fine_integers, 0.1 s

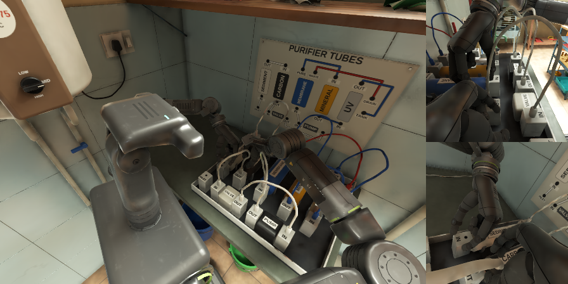R 416 85 1056, -19 18 -97, 53 84 5, 31, tips 16 24 124, 24 70 125, 6 70 125, -10 40 66, -21 39 60. L 362 152 1031, -46 -31 -83, -52 86 -4, 17, tips 15 -25 125, 15 -70 126, 6 -43 74, -10 -40 66, -21 -39 59. Base. Camera 28 -249 1569, 43 63 -65, 82 -57 0
41591,8528,105621,-7998,-27897,-1716,3066,1553,2398,12420,2390,6967,12510,617,6960,12494,-985,3999,6620,-2138,3886,5971,36151,15214,103137,6756,-24789,2563,1700,1506,-2463,12462,1512,-7001,12571,649,-4326,7395,-998,-4012,6581,-2110,-3936,5947,0,0,0

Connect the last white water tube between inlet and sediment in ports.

42379,8002,108305,-7994,-27900,-1711,3044,1534,2349,12402,2392,6961,12512,613,6942,12488,-990,4075,6577,-2089,3896,5907,39090,20340,103734,7378,-25504,2113,1699,1570,-2448,12498,1537,-7044,12537,645,-4337,7418,-1005,-4003,6527,-2078,-3878,5966,-1,4,-1
